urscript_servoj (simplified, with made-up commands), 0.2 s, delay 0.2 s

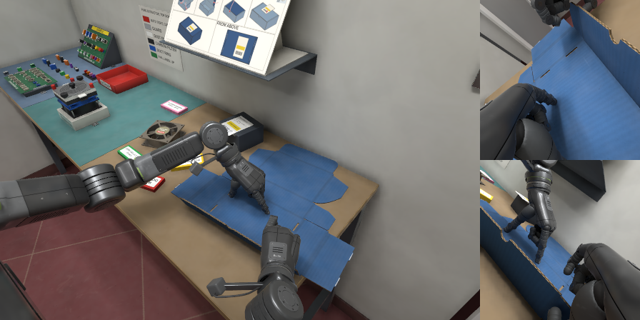R joints 34 52 -55 126 3 -41 55, 467 -111 51, 47 25 -85, 75 40 53, 30, tips 16 16 107, 16 78 107, 7 43 74, -10 40 67, -22 39 60. L joints 57 11 -39 65 67 -80 -56, 568 33 12, 7 0 -100, -7 100 -1, 73, tips 15 13 123, 15 -105 124, 6 -43 75, -10 -40 66, -21 -39 60. Torso joints 252. Base. Camera 121 -313 643, 59 49 -64, 62 -79 -3
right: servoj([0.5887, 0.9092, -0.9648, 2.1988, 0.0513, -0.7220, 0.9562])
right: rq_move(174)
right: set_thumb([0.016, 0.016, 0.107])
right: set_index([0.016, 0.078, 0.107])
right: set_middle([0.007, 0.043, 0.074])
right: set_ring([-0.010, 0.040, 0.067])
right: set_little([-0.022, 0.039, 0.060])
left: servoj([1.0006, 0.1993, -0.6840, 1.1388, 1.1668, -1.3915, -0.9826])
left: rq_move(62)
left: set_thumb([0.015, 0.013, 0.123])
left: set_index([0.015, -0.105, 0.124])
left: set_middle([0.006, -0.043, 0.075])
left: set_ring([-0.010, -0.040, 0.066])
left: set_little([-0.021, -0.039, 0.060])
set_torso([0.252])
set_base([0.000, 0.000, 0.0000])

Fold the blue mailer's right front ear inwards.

right: servoj([0.7617, 1.0032, -1.0938, 2.1493, 0.3744, -0.6025, 0.7923])
right: set_thumb([0.016, 0.015, 0.107])
right: set_little([-0.021, 0.039, 0.060])
left: servoj([0.9837, 0.1944, -0.6933, 1.1099, 1.1603, -1.3777, -1.0036])
left: rq_move(103)
left: set_thumb([0.018, -0.007, 0.127])
left: set_index([0.017, -0.091, 0.127])
left: set_ring([-0.011, -0.040, 0.067])
set_torso([0.251])
set_base([0.000, 0.000, -0.0002])
